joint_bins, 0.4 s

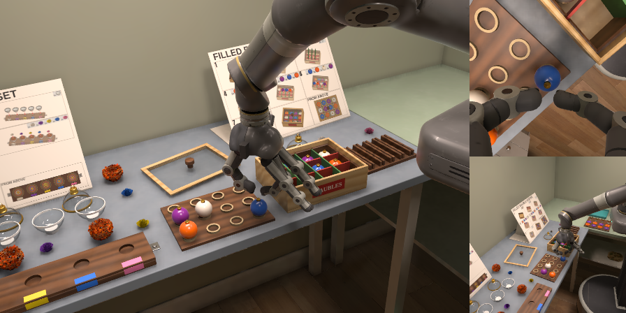R joints -84 63 -62 116 57 64 116, 455 269 874, 0 0 -100, -90 -44 0, 12, tips 0 -19 158, 30 124 157, 0 17 160, -30 125 157. Torso joints 823. Base. Camera -213 811 1455, 70 -51 -49, -62 -78 -7

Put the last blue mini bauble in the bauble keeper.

131 135 132 126 135 129 122 20 128 128 128 128 128 128 128 128 128 128 128 128 127 128 128 128
